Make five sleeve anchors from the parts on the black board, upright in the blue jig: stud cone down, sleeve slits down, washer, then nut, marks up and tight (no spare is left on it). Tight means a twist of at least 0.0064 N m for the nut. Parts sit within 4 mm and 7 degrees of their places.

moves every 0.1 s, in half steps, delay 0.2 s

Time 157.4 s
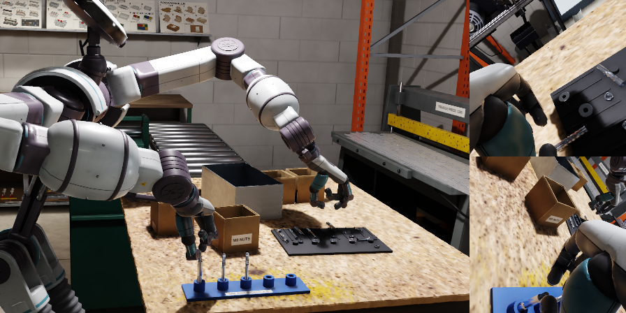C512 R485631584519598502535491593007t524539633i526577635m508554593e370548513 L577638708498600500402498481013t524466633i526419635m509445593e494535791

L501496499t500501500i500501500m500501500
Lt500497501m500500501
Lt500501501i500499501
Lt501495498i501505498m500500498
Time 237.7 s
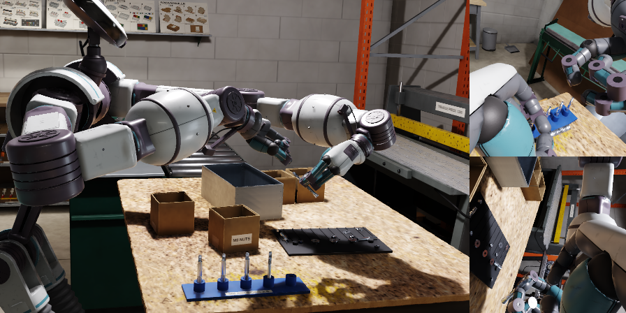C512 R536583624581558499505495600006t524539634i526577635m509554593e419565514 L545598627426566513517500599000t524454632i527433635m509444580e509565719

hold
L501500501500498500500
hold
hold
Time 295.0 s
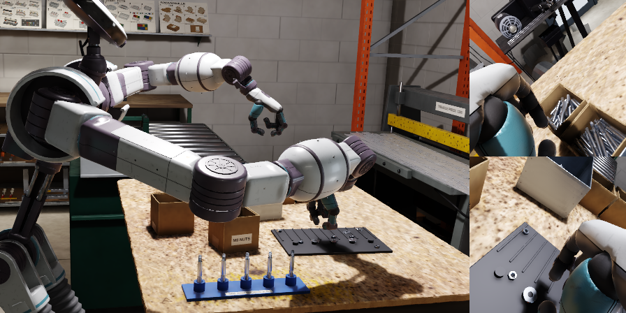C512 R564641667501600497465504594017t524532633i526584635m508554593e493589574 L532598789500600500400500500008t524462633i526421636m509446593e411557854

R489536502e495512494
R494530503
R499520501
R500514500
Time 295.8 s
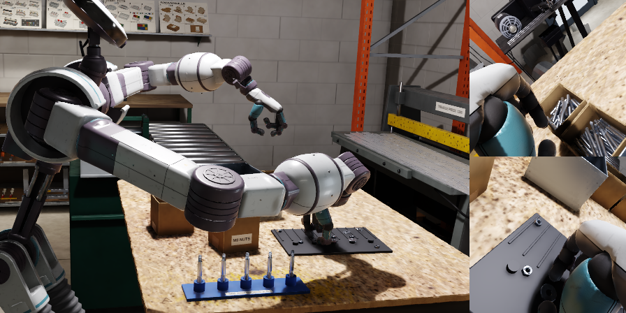C512 R562651667501600497465503594017t524532633i526584635m508554593e491593573 L532598789500600500400500500008t524462633i526421636m509446593e411557854

hold
Rt500504500i500497500
Rt500505500i500495500
hold
Ri501495500
Ri501495500
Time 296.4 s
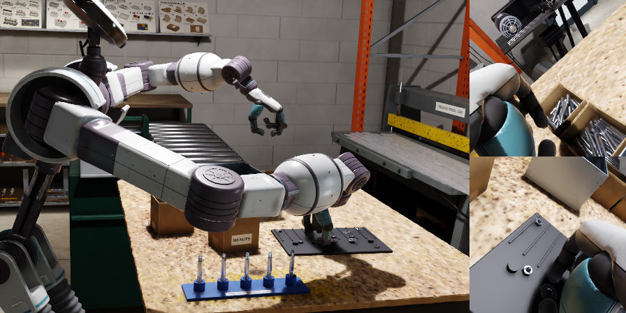C512 R562651667501600497465503594011t524536633i526580635m508554593e491593573 L532598789500600500400500500008t524462633i526421636m509446593e411557854

Rt500501500i501495500
Rt500502500i500495500
Rt500500499i500498500
Rt500500499i500499499
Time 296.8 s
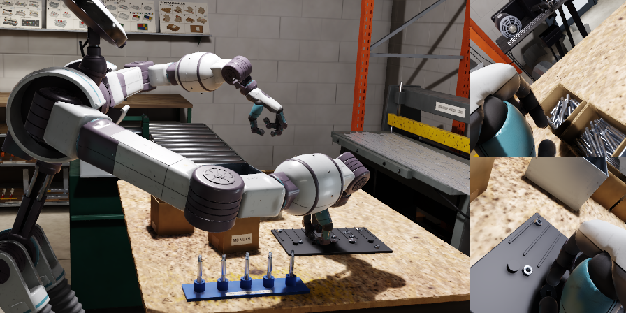C512 R562651667501600497465503594007t524537634i527575636m508554593e491593573 L532598789500600500400500500008t524462633i526421636m509446593e411557854

Rt500502498i500498498m500500496
hold
Rt501504499i501497499m500500496
Rm500500496
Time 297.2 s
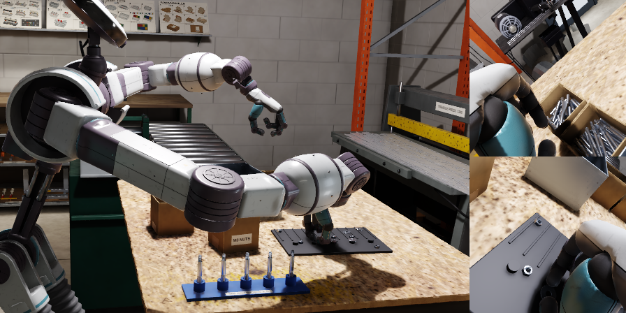C512 R562651667501600497465503594007t524537632i527574635m508554590e491593573 L532598789500600500400500500008t524462633i526421636m509446593e411557854

Rm500500496
Rm500500496
R500498500m500500497
R500494500
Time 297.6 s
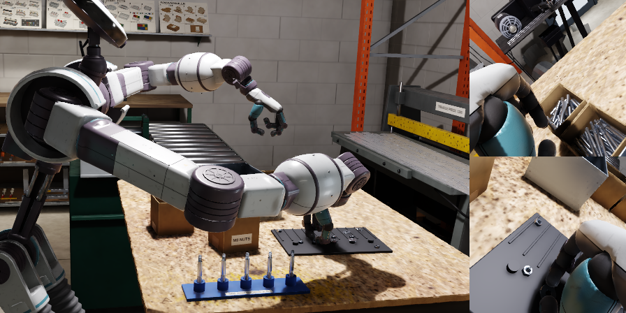C512 R562651667501600497465503594006t524538633i527574635m508555585e491593573 L532598789500600500400500500008t524462633i526421636m509446593e411557854

R500486500
R500482500
R499470499
R497454497
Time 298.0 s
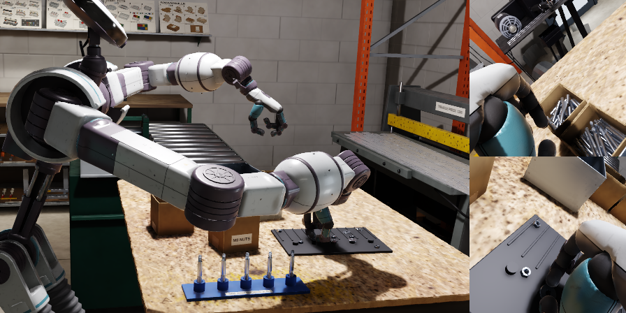C512 R562649667501600497465503594006t524538633i527574635m508555583e491593573 L532598789500600500400500500008t524462633i526421636m509446593e411557854

R490432490500504503500e498466483
R478414474498510507500e490456466
R465406454498514510500e479456448
R451410442498516513500e469462438
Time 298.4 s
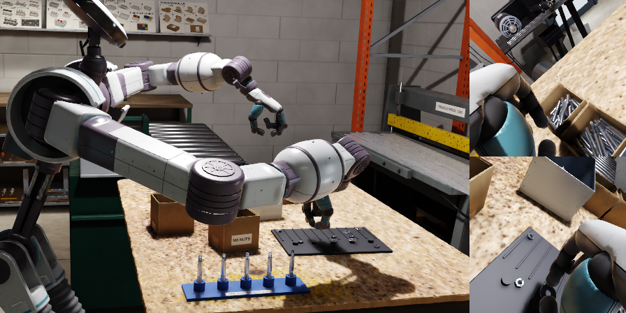C512 R560635665499600496468503595006t524538633i527574635m508555583e491586569 L532597790500600500400500500008t524462633i526421636m509446593e411556854

R443428430498518513500e454470428
R433456417500518514500e439482417
R424484407499518517500e425494411
R422500403499520517500e417498411
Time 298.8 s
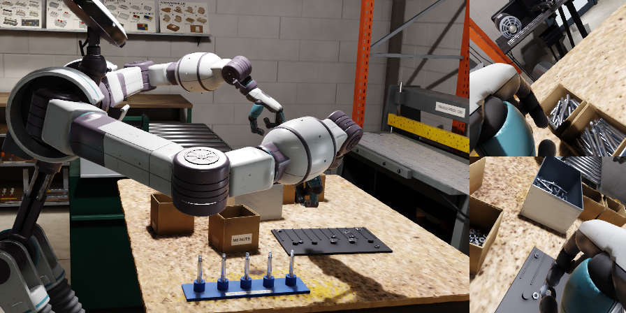C512 R547619650490599496480502598006t524538633i527574635m508555583e481579554 L532597789501600500400501500008t524462633i526421636m509446593e411556854

R422500403498520516500e409494415
R421502401498518516500e406492421
R421500404501518516500e402488425
R421504404501518516500e398486429
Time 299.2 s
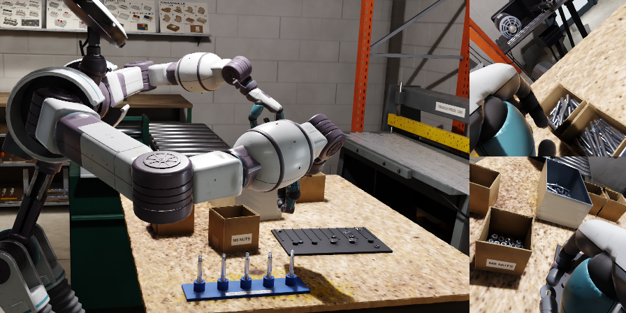C512 R530619630480598497494502600006t524538633i527574635m508555583e462578536 L532597789501600500400501500008t524462633i526421636m509446593e411556854

R421502401501518516500
R421504401502520517500
R421502401502520517500
R421502401502518514500
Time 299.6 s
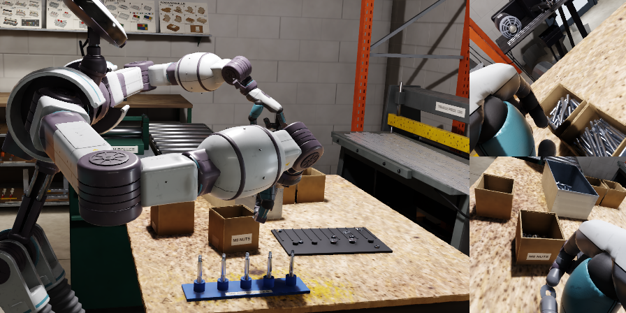C512 R513619610470595501508501600006t524538633i527574635m508555583e439575521 L532598789500600500400500500008t524462633i526421636m509446593e411557854

R421502404502520514500
R422506406502522517500
R435514419504522519500
R455530438506524519500
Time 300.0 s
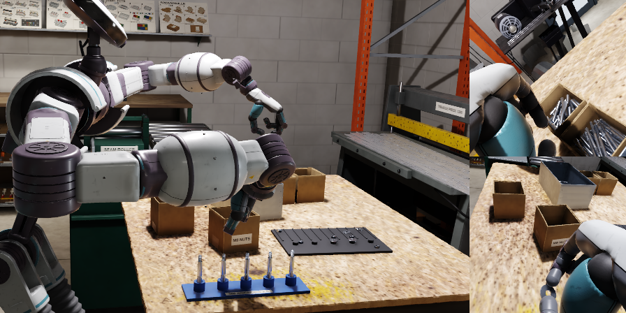C512 R498619593462592507521500598006t524538633i527574635m508555583e420570514 L532598789500600500400500500008t524462633i526421636m509446593e411557854

R476542462504520516500
R491544484
R497532497
R500516500500500500500
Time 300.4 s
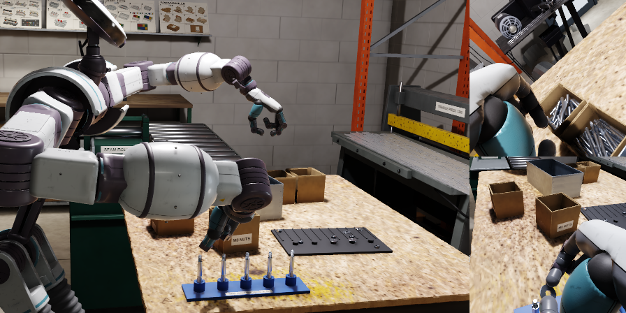C512 R489626582454587517535501594006t524538633i527574635m508555583e404565511 L532597789500600500400500500008t524462633i526421636m509446593e411557854

hold
R500500500
hold
R499502501
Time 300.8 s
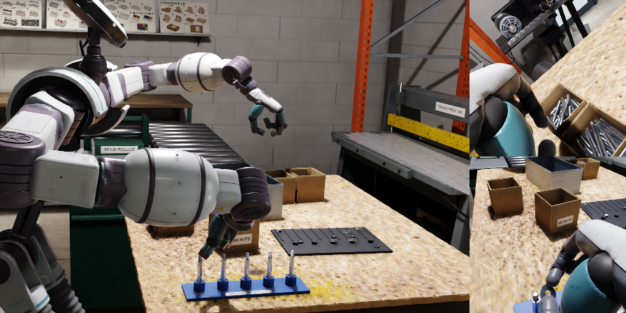C512 R488628582454587517535501594006t524538633i527574635m508555583e404565511 L532597789500600500400500500008t524462633i526421636m509446593e411557854

R496502504500500503500
R491504505500498503500
R490504504500498503500
R490504504
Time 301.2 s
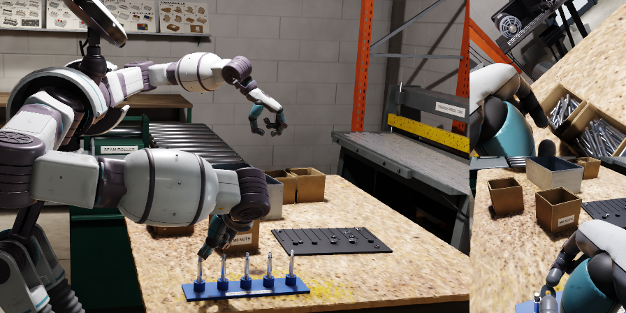C512 R488629582453587517535501594006t524538633i527574635m508555583e404566511 L532598789500600500400500500008t524462633i526421636m509446593e411557854

R490504504
R489506505
R493506504
R497508503
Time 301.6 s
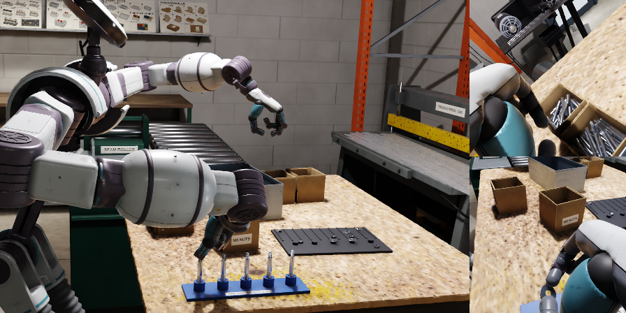C512 R485630583452586516534501594006t524538633i527574635m508555583e403565511 L532598789500600500400500500008t524462633i526421636m509446593e411557854

R500508500
R497506500
hold
R496500501
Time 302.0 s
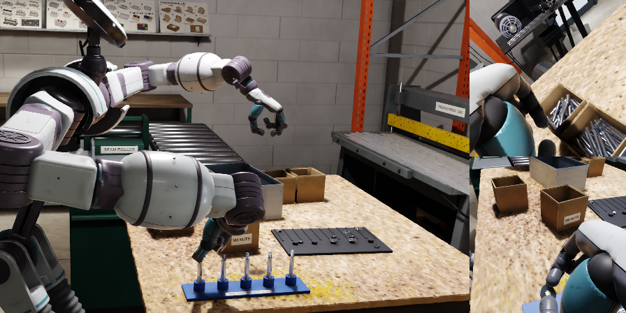C512 R485631583452586516534501594006t524538633i527574635m508555583e403565511 L532598789500600500400500500008t524462633i526421636m509446593e411557854

R496500501
R497500503
R497498503496500490500
R496498501492500477500
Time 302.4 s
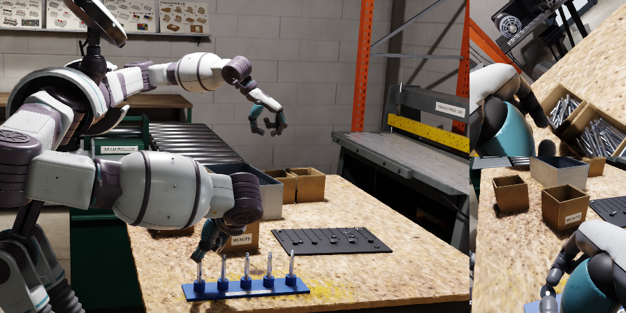C512 R484631584452586516534501594006t524538633i527574635m508555583e402565511 L532598789500600500400500500008t524462633i526421636m509446593e411557854

R494496500488500470500
R494498503488500467500
R494498503488500467500
R496500501488502467500e448478500
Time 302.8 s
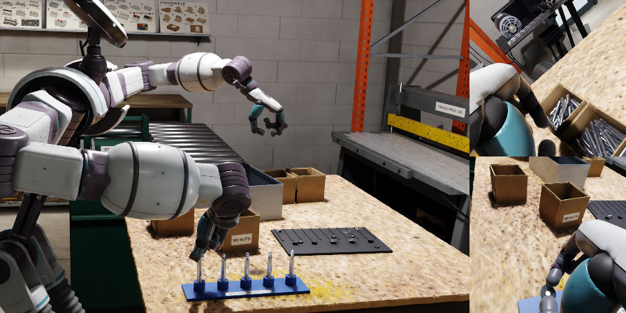C512 R484631584469595509534502594006t524538633i527574635m508555583e394560511 L532597789500600500400500500008t524462633i526421636m509446593e411557854

R496500501488502467500
R496500501488500467500
R496502501492500477500
R500502500
